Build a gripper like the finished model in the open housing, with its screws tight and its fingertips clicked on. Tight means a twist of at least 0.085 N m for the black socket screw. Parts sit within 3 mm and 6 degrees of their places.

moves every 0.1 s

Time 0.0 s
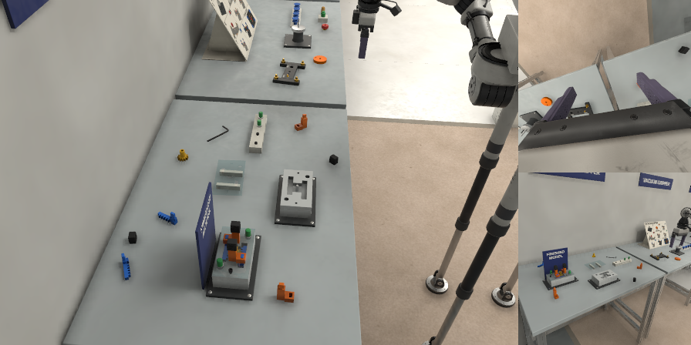C540 R582680616499600500480500402110e667645635

hold
B504503500
B514510500
B528519500
B540526500
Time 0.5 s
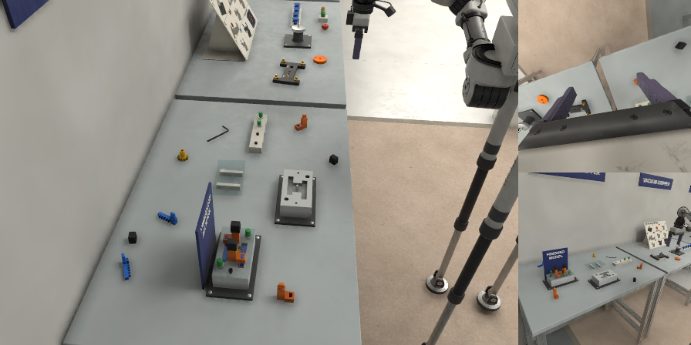C540 R577680614499600500480500402110e662646632

B547530500
B546531500
B540527500
B528519500
B514509500
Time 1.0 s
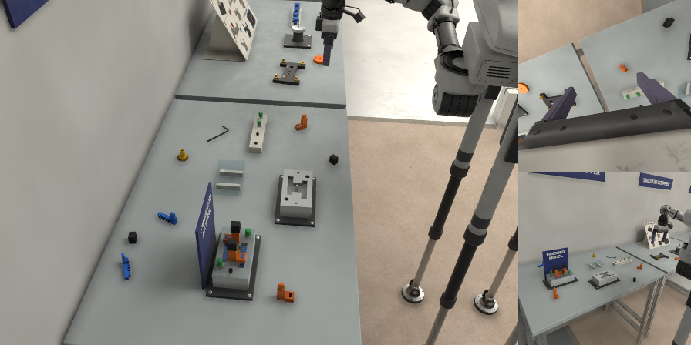C540 R551680604500600500480500402110e638645623

hold
hold
hold
hold
hold
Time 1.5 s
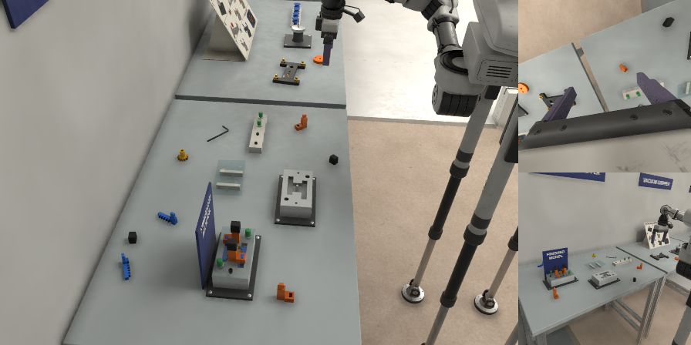C540 R552680604499600500480500402110e638645623

hold
R495501497500504499460
R488504494500510498460
R477508488499518496460
R469510484498526494460
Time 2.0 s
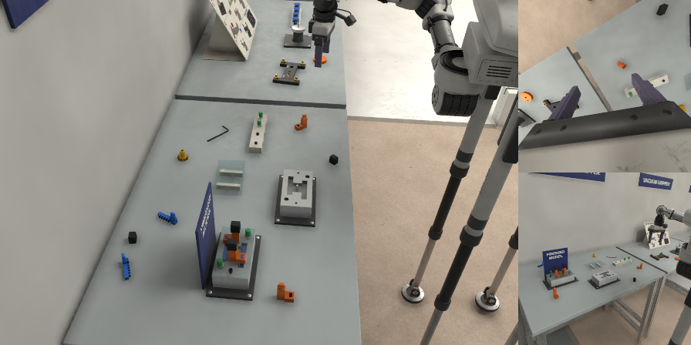C540 R548682602502600499467500405093e632643622

R460513479496533492467
R455514476495537492500
R452515474494538493500e450497488
R452515473493538495500e454500487
R451515473492538496500
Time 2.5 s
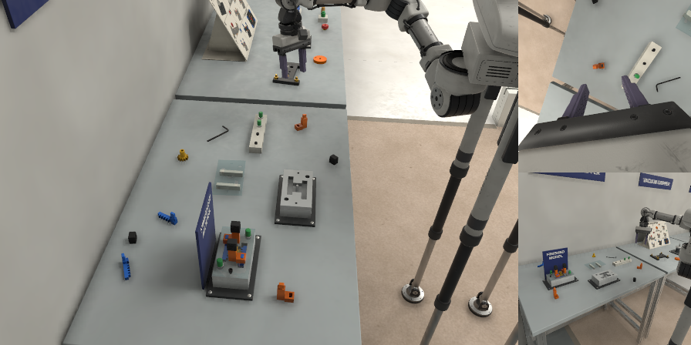C540 R525689590511598485418500442060e607641617

R450515474492539497500
R449516474491539498500
R448515474490539499500
R448515474490539501500
R447515475491539502500e478508491
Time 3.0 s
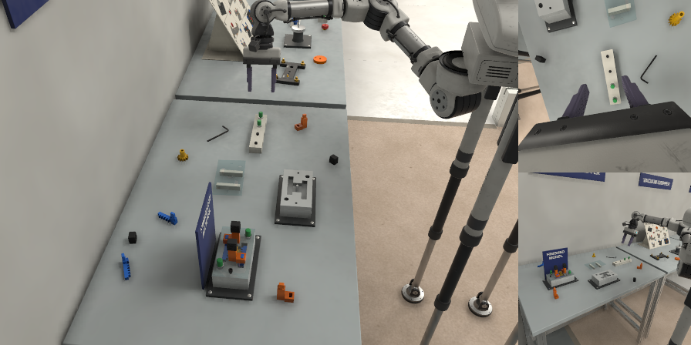C540 R500696577498594465400501507060e589647612

R446515475491539504500e482507492
R446514476491538505500e484504491
R446514478491539507500
R445513479492539508500
R446513479493539509500
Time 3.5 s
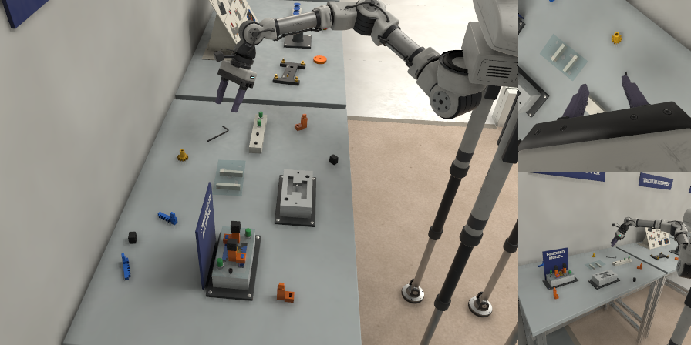C540 R472704565467587463426501568060e580648606

R446513480494538510500e479491478
R447513481496538510500e475496475
R449512482497537510500e470495467
R452513483498535511500e468498463
R457513485499532510500e468507463
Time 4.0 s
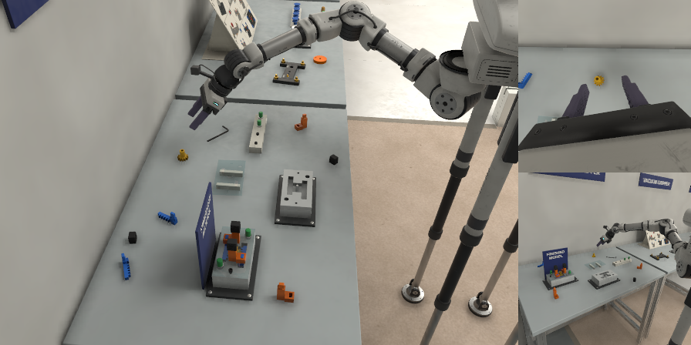C540 R446711556438577489482500598060e566646592

R468514488499525508500e473512469
R478515493500517506500
R489512497501509504500
R496509499
R500506501
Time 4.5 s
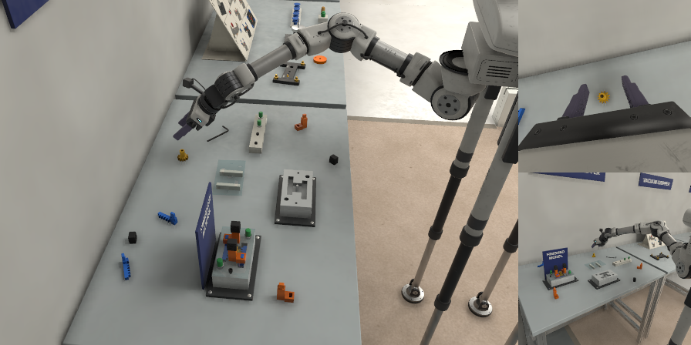C540 R436718552431572506509500600060e557650582

hold
hold
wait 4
R500504498500498500480
R500509496500496500500
R500517493500494500500
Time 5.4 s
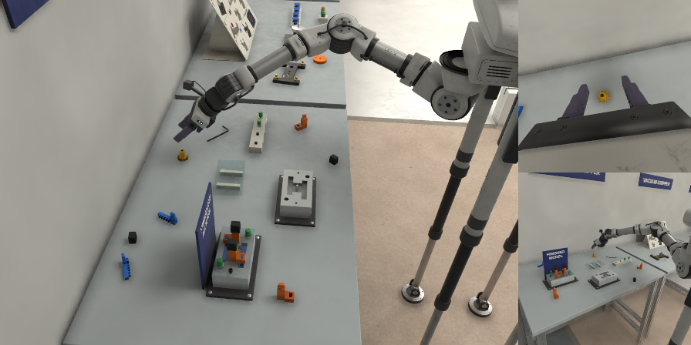C540 R436720552431572505507500600060e557652582

R500522491500492500500
R501525490500491500490
R501524491500492500500
R501521494500495500500
R500516497500497500500
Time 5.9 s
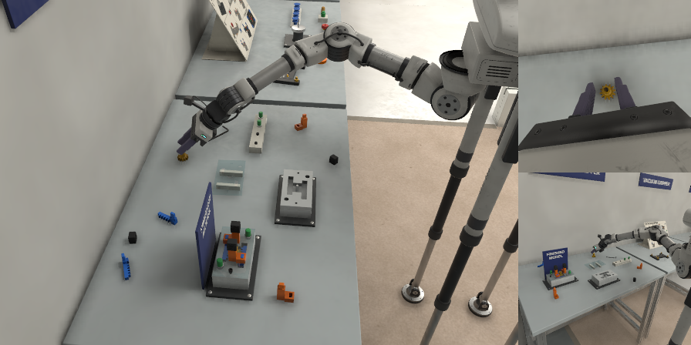C540 R436731547431572496494500600036e556659583

R500512499
R500507500
R500503500
hold
hold
R500500500500500500464
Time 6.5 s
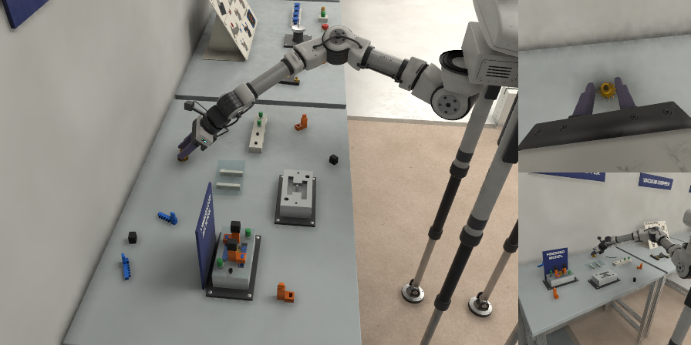C540 R436734547431572495493500600036e555661583

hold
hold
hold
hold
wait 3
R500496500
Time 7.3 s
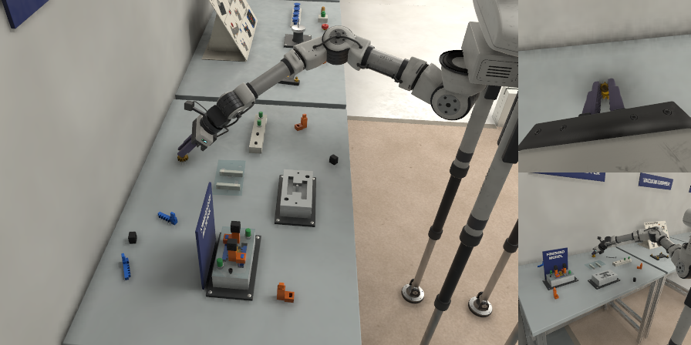C540 R436734547431572495493500600014e555661583

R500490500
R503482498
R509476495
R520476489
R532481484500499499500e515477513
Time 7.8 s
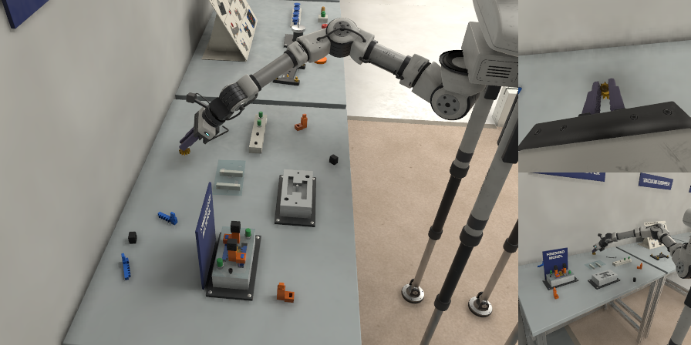C540 R440726545430572495493500600015e558654585

R543488477e518483518
R549492474500498499500e519494523
R552493471e518498522
R552493471500498500500e516504522
R552492471e514501517
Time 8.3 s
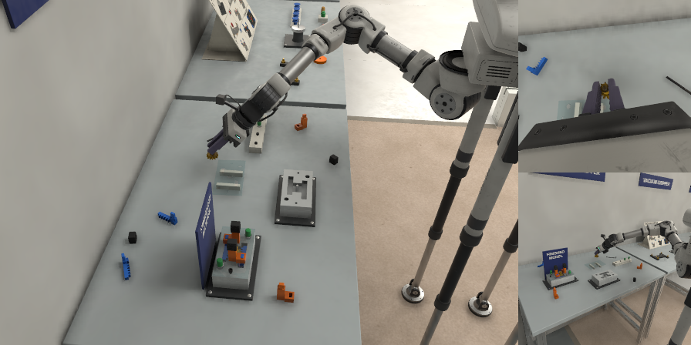C540 R464720532431572493490499599014e567650595

R552493471499498499500e511505514
R552493470e508507511
R552493471500498500500
R552492471500498500500
R552492471
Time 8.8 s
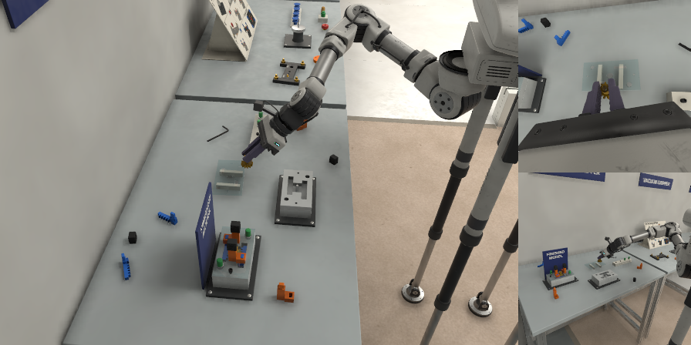C540 R490716518431572491487500599014e572650600

R553493470500499499500e497500497
R553493470500498499500e493507496
R550494471
R545496474500498500500
R535502480
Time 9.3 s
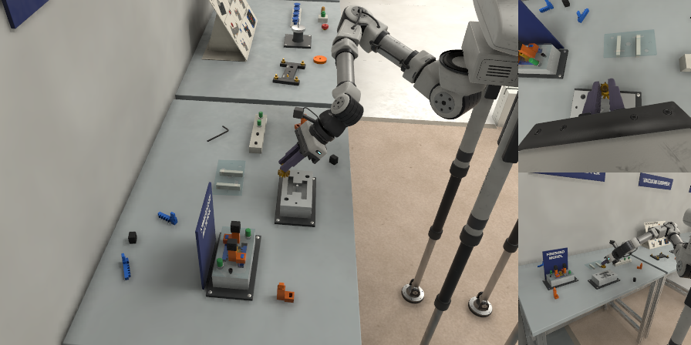C540 R514712505431572489485500599014e568651597

R524507487
R512510493
R504509497
hold
R500502500
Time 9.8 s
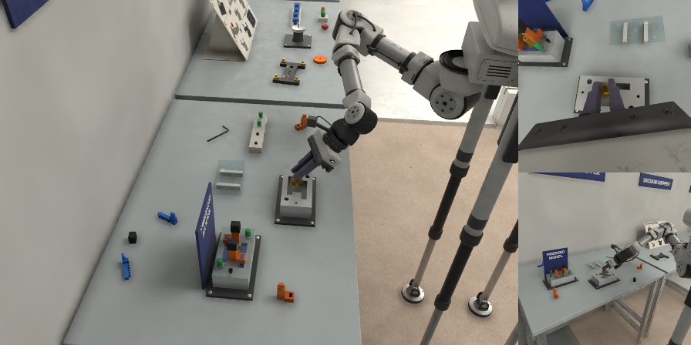C540 R522716500431572489484500599014e565652594

hold
hold
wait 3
R502503500499500500500
R503506501
R502507501
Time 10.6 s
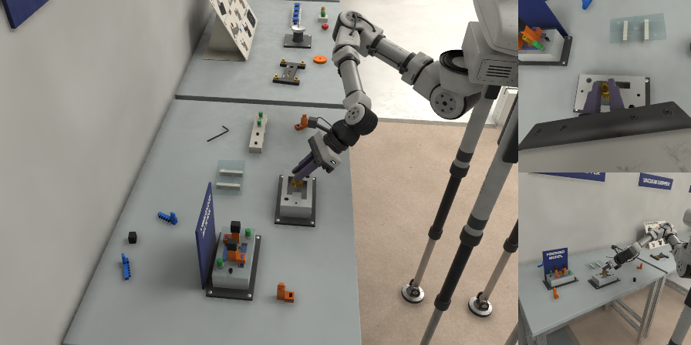C540 R523717500432572488484501599014e565654595

R500506500
R500506500
R500505500
R500505500
R500505500
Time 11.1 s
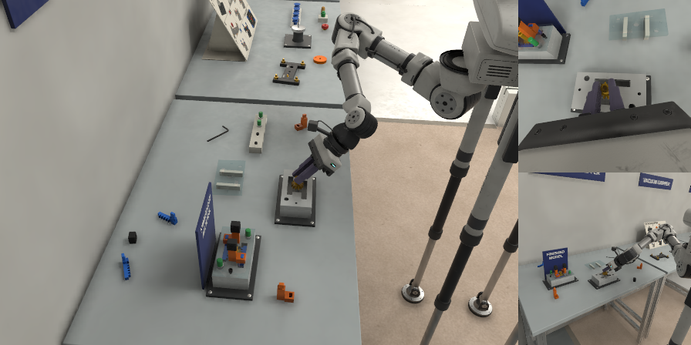C540 R523720500432572488484501599014e564655594

R500503500
hold
hold
hold
R500502500
R500504500
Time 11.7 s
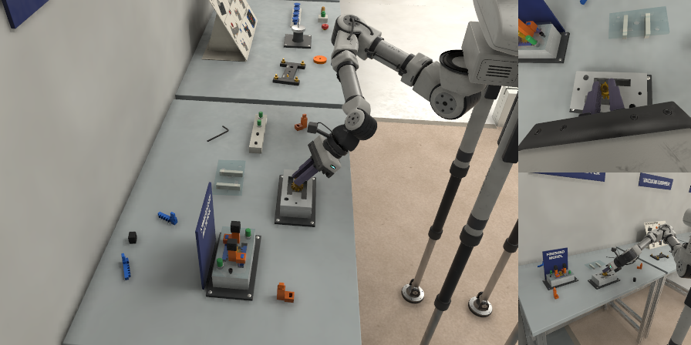C540 R523721500432572488484501599014e564656594

R500507500
R500509500e498503498
R500509500e498502499
R500506500
R500504500
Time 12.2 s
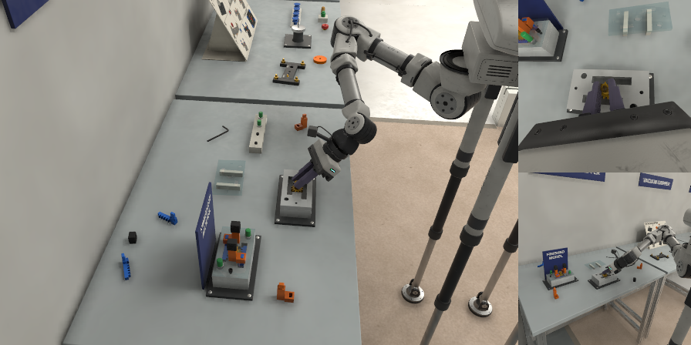C540 R523724500431571488484501599014e563657594

R500504500500500499500
hold
hold
R500503500
R500501500500500499514
R500501500500500499511
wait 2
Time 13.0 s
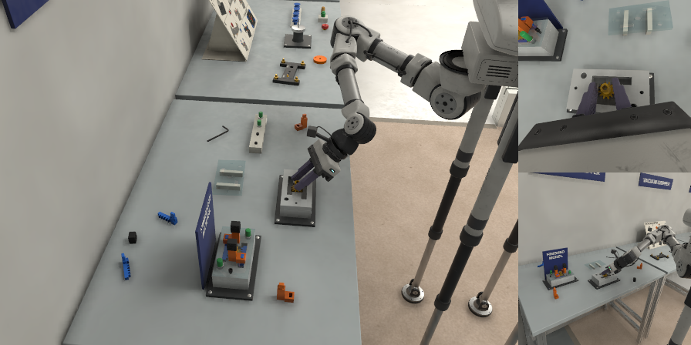C540 R523724500432572488484501599028e563657594

hold
hold
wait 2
R500496500
R499492499
R495487498500499500500
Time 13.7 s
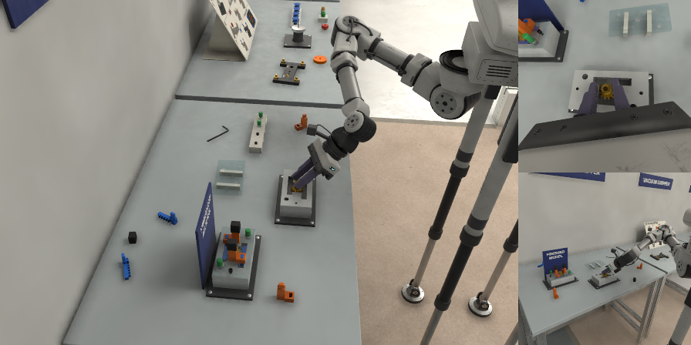C540 R523722500432572488484501599025e564657594

R489484497500497500540
R477486495500493500540
R466490492500490500540e504495502
R456496489500488500540e500499499
R450499487500486500538e496503496
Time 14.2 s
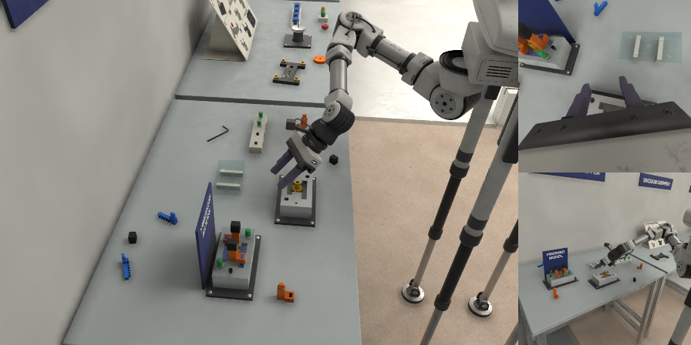C540 R507717496434572478469501595058e565654595

R447501486500485500500e492507493
R447501486500484500500e490506490
R447501486500484500500e488505486
R447501486500485501500e486506483
R447501486500485501500
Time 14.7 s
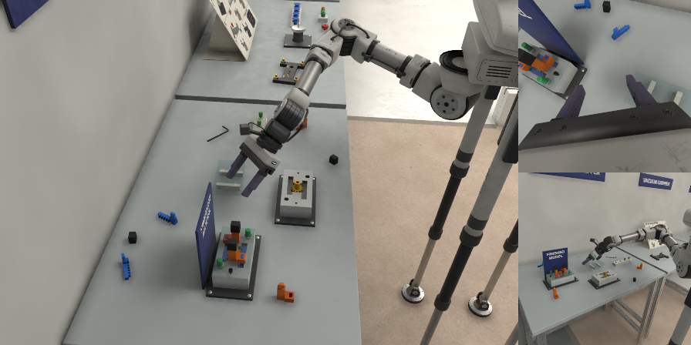C540 R483717490442573464448501585075e560656589

R447501486500485500500
R447502487500485500500
R448502486500485501500
R448501486500484501500
R449501486500485500500
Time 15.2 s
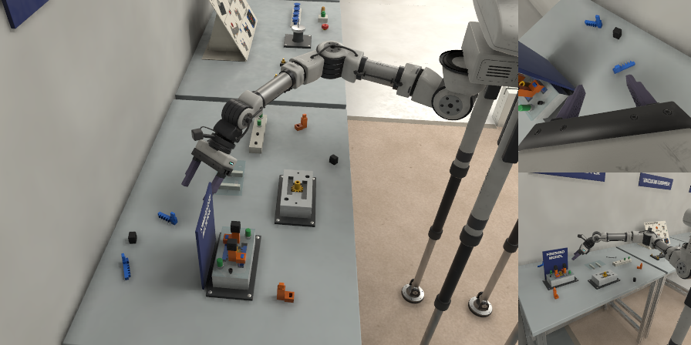C540 R453717483454572448425500566075e549668574

R452504487500486500500
R459507488500488500500
R470510491500491500500
R481512494500494500500
R491511497500497501500
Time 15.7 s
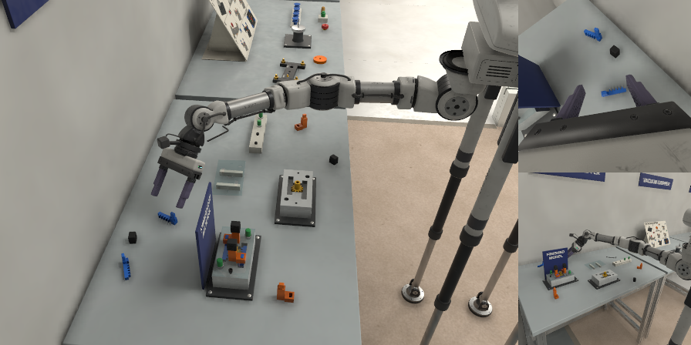C540 R437721479464572441415500553075e542679548

R497509498
R500505500
R500502500
hold
hold
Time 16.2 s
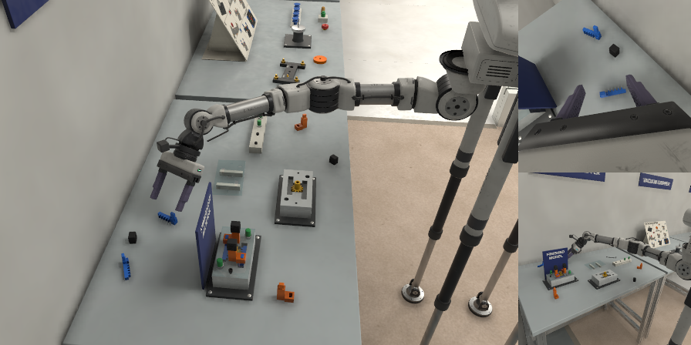C540 R436723479463572441415500553075e542681547

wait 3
R502504499500499500465
R504508498500499500460
R506514497500499500460
R507518497500499500460
R506519497
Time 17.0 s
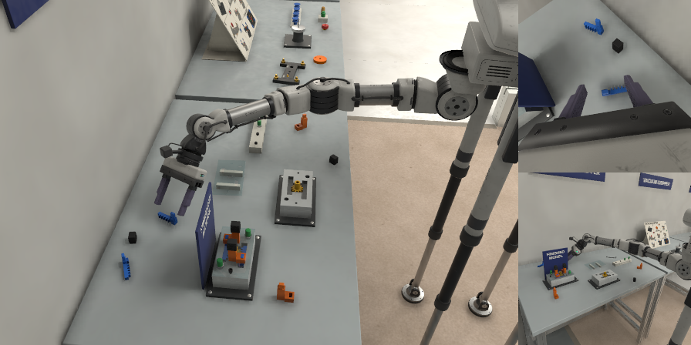C540 R438728478464572441414500552061e542683549

R503515499500500499471
R501511500
R500507500500500500500
R500504500
hold
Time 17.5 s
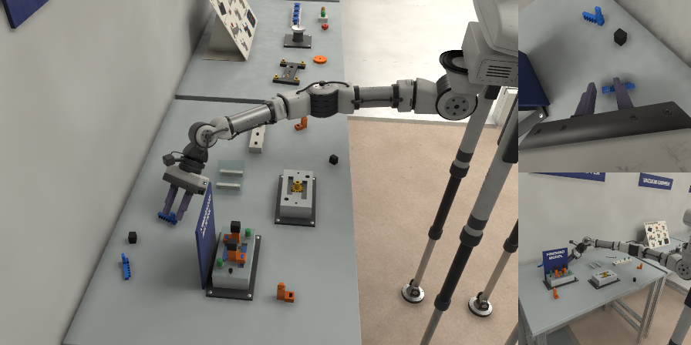C540 R439733477464572440414500552032e542686549

hold
R500500500500500500468
hold
hold
hold
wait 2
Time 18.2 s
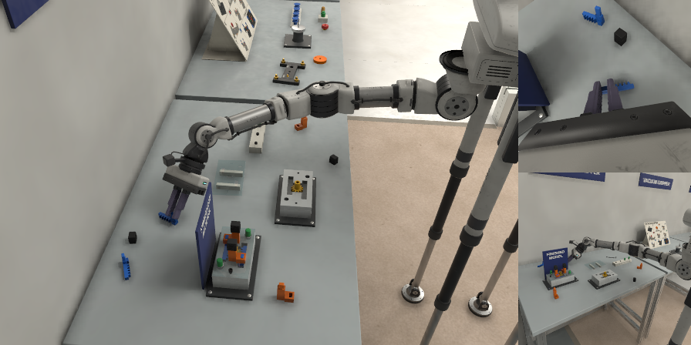C540 R439733477464572440414500552011e542686549

hold
hold
R500495500
R500490500
R502482501500501500500
R507478502500503500500
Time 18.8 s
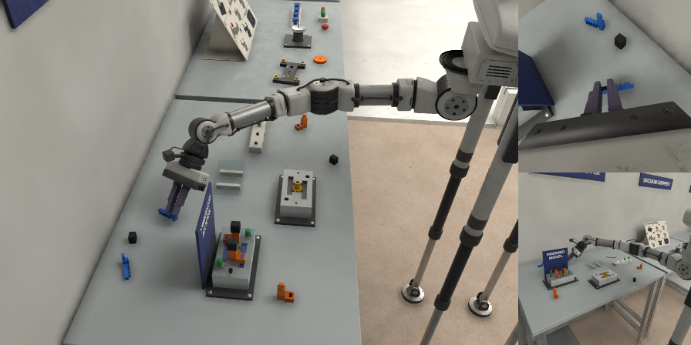C540 R440730477464572441415500552011e542684550

R516475503500507500500
R527476505500510500500
R538481507500514500500
R546485509499517500500
R551488509499519499500
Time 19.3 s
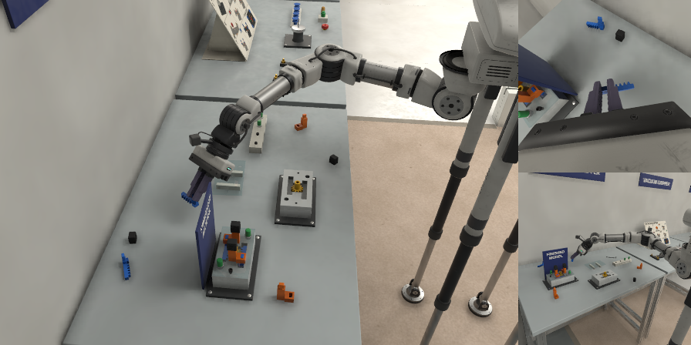C540 R457718480451571451429500570011e548669571

R552489509499519499500e520452527
R552490509500519499500e519460520
R552491509500519499500e517469515
R551491509500519499500e514478512
R551491508500519500500e509495513
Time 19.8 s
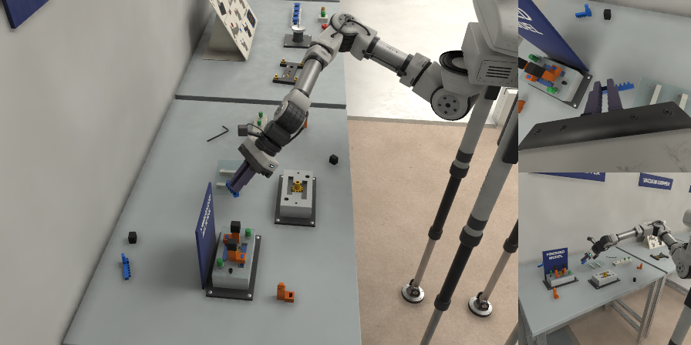C540 R484714485438572469455501590011e557650582

R552491508500520500500e505500509
R552492509500520500500e502499503
R552493509500520500500e498504500
R552494509500520500500e495505495
R552495509500519499500e494499488
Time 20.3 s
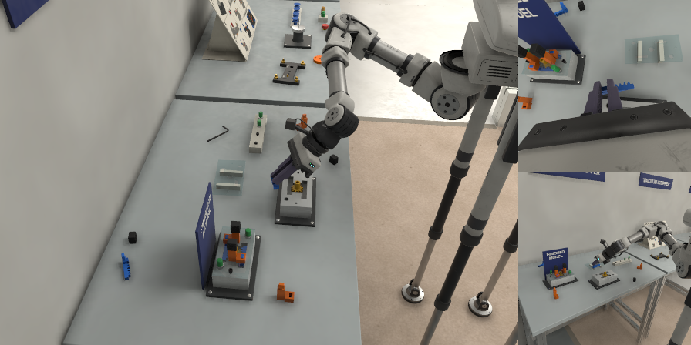C540 R510711490431572490488502599011e558651584

R550496509500519499500e494490483
R543502507500516500500e492493480
R533509505501513500500e489501481
R520517503501508500500e489508485
R510520501e492509489
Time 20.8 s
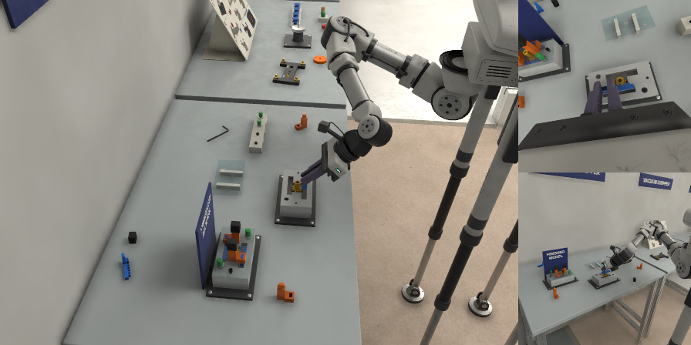C540 R528715493431572505509501600011e555650577

R503518500
R501512500500500499500
R500506500
hold
hold
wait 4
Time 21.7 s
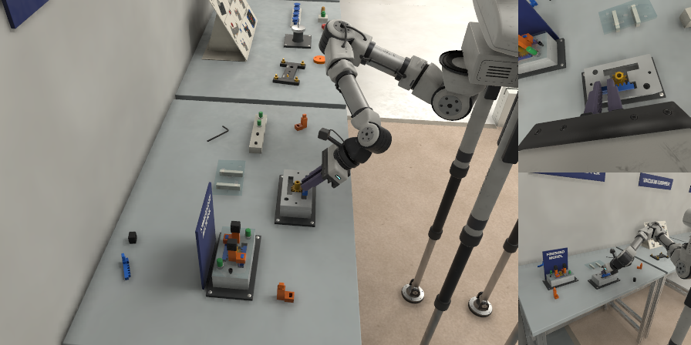C540 R528719493431572506509501600011e553652575

R500501501501500508500
R501501501501500515500
R502503500501500513500
R501504500
R501504500
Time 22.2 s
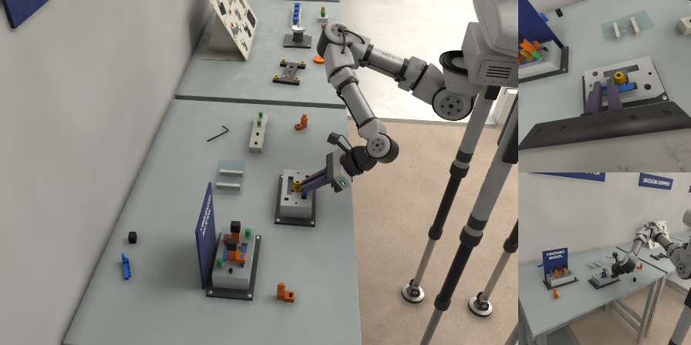C540 R528720493421562507510502600011e551653571

R501502500500500499500
R500502500499500493500
R498502501499500487500
R498503501499500488500
R498503500499499494500
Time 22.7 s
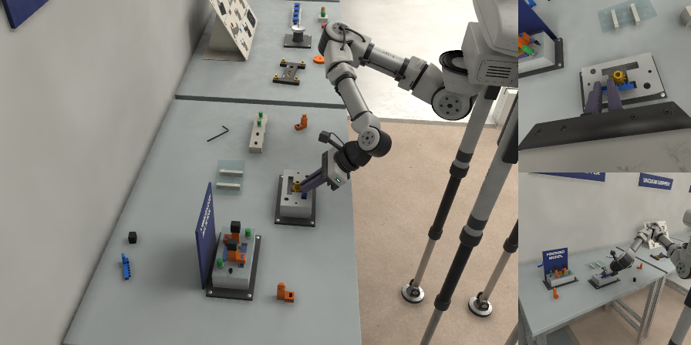C540 R528721494430571506510501599011e552653575

R499503499
hold
hold
hold
R500501500
R500503500
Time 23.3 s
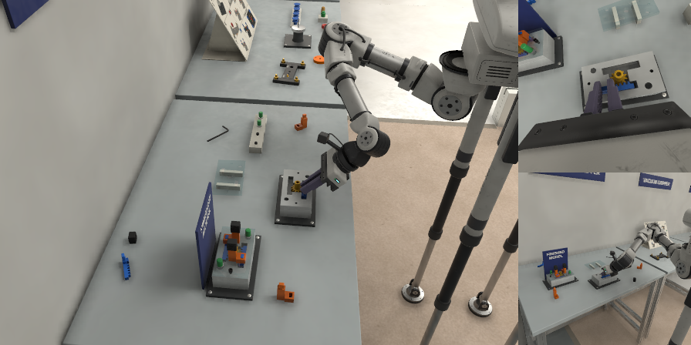C540 R528722493431572505509502600011e553654575

R500505500
R500505500
hold
hold
hold
R500500500500501500515
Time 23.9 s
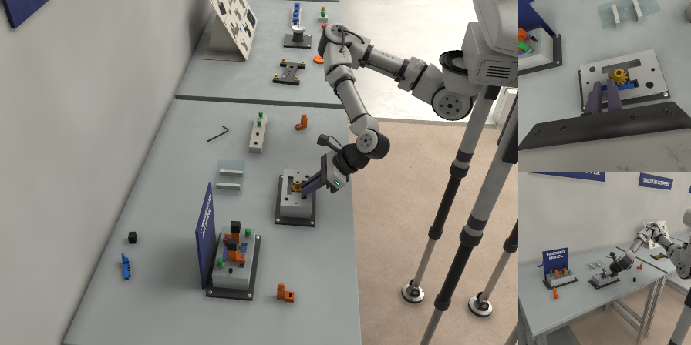C540 R528724493431572505509502600011e552655575

R500500500500501500511
hold
hold
hold
hold
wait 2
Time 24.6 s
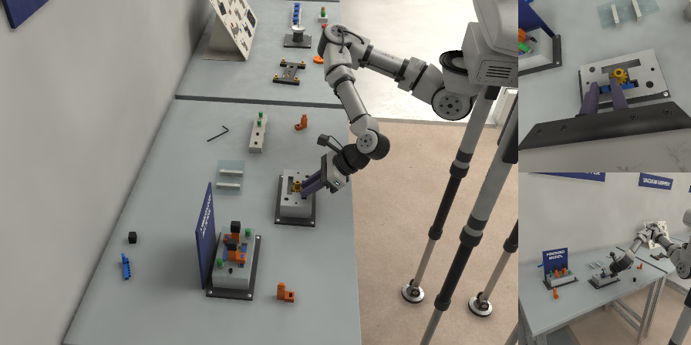C540 R528724493431572506510502599022e552655575

R500495500
R500490500
R500483500e504488504
R500479500e506484504
R500480500e505488504
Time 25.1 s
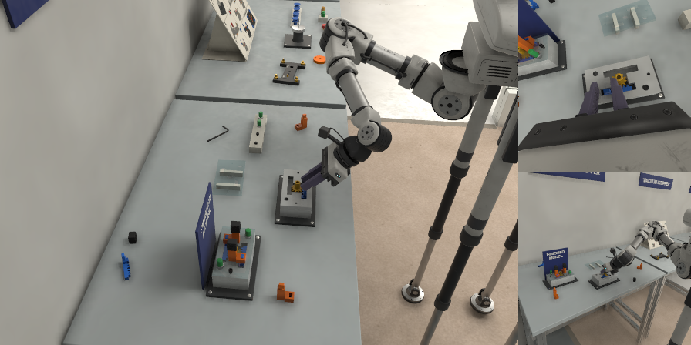C540 R528718493431572506510502600022e554651576

R500485500e504493504
R500492500e502496502
hold
hold
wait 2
B500504500
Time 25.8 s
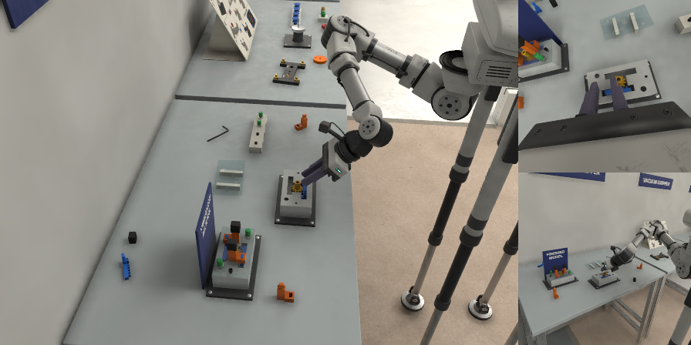C540 R528714493431572506510502600022e555649576

B501508500
B502514500
B503518500
B504522500
B504526500
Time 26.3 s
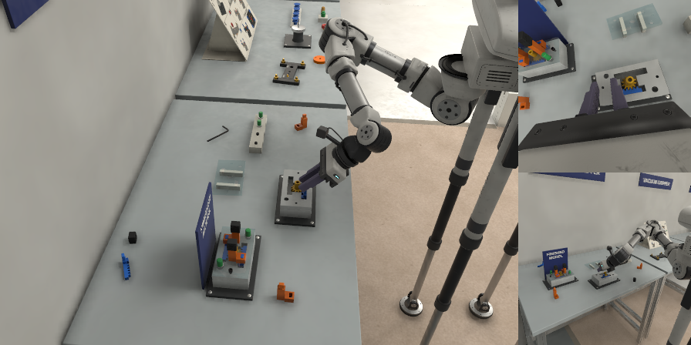C540 R526714488431572506510502600022e552649570

B505530500
B505534500
B506537500
B506540500
B507542500
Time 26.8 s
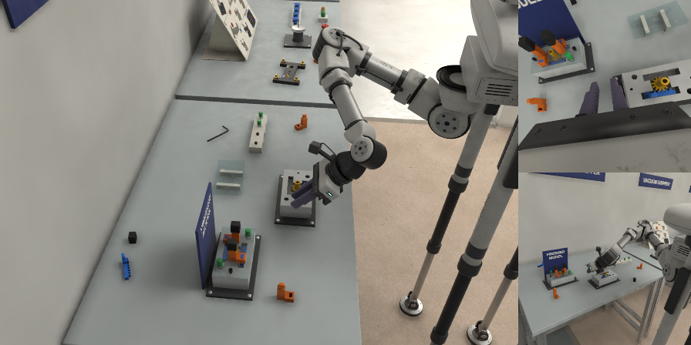C540 R519714470431572506510502600022e546649553

B507544500
B507545500
B507546500
B508547500
B508547500
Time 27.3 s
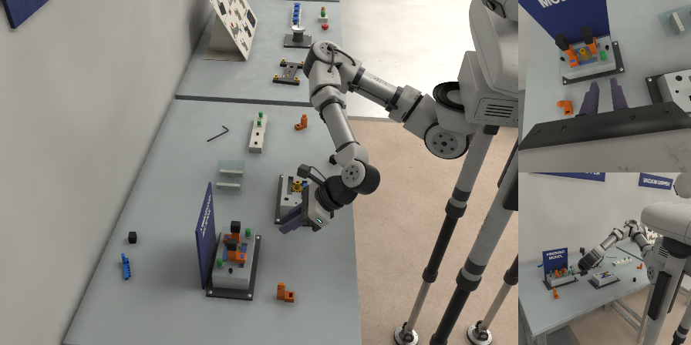C540 R511714448431572506510502600022e538649531

B508547500
B507546500
B507545500
B507543500
B507541500
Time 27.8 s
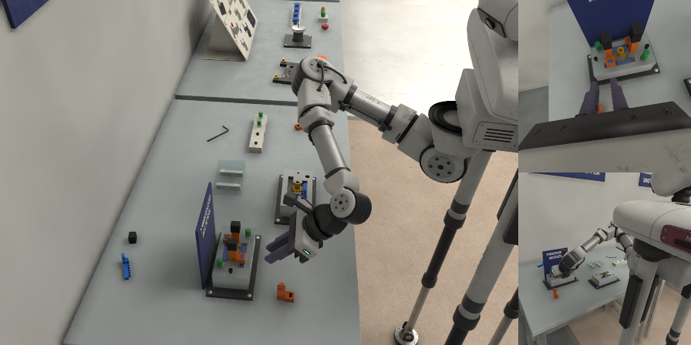C540 R502714426431572506510501600022e529649510

B506538500
B505535500
B505531500
B505528499
B504524500
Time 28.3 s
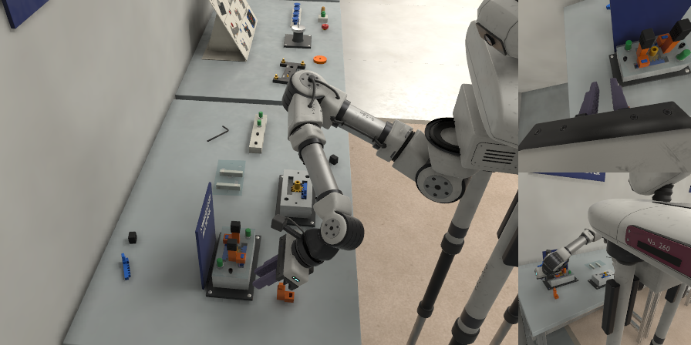C540 R496714411431572506510501600022e523649493

B503520500
B502515500
B502511500
B501506500
hold
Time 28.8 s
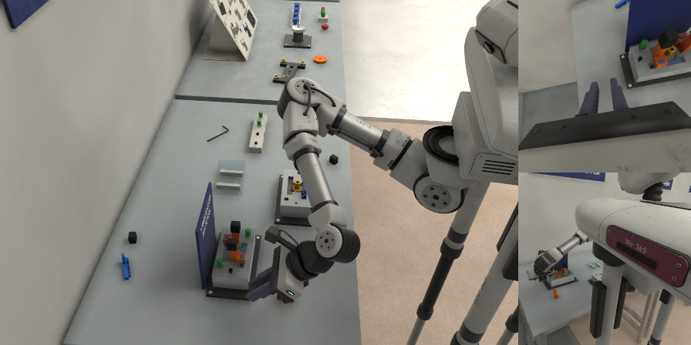C540 R493714404431572506510501599022e520649486

hold
hold
hold
hold
R500496500
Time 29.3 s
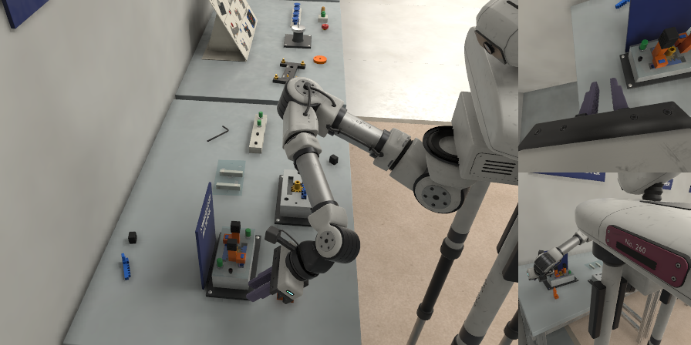C540 R493714404431572506510502599022e520649487

R499491500500500500540
R495484499500500499540
R489479498500499499540
R478475497500498498540
R467474496500497496540e503504510
